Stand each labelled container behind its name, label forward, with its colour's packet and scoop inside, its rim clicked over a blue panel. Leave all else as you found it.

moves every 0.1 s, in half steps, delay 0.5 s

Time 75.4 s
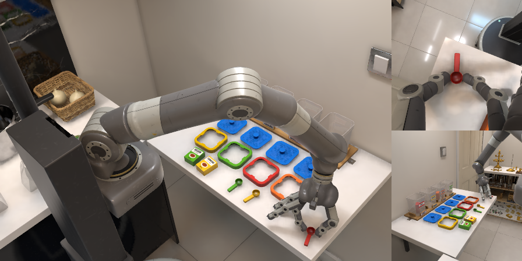C543 R559795446484594470411500546024t500474676i530622659m500522678r470623659e508656444

R501496502
R498478507
R495458518502498499500
R486454557505496496500
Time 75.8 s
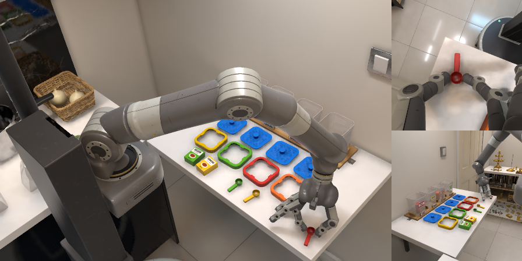C543 R559795446484594470411500546024t500475676i530615665m500522678r470616664e508656444

R478458597510494497500
R474462617510492497500
R474464619510492497500
R473466620511492496500e488474529
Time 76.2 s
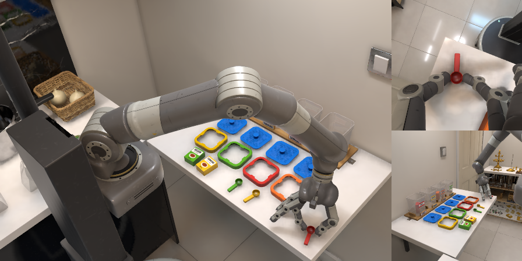C543 R559793446484594470411500546024t500475676i530613666m500522678r470613666e508655444

R474468619514492498500
R474468619512492498500
R474468619512492498500
R473468620512494498500
